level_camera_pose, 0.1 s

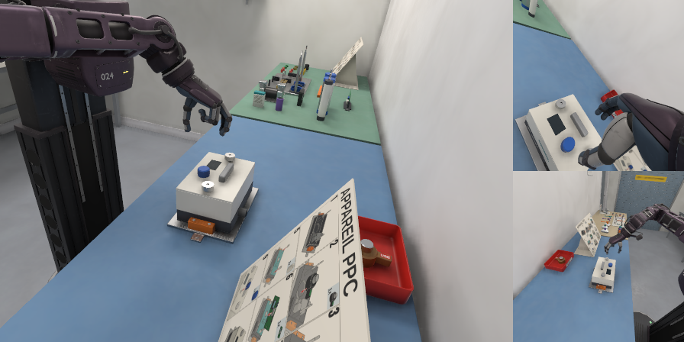R -80 280 640, 0 100 0, 100 0 9, 61, tips 12 3 104, 20 76 105, 5 76 105, -8 34 55, -18 33 50. Base. Camera 1358, 6 50 86, 99 -11 0
R480570410500600500600500509061t500500500i500500500m500500500r500500500l500500500 B500500500

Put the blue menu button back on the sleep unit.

done
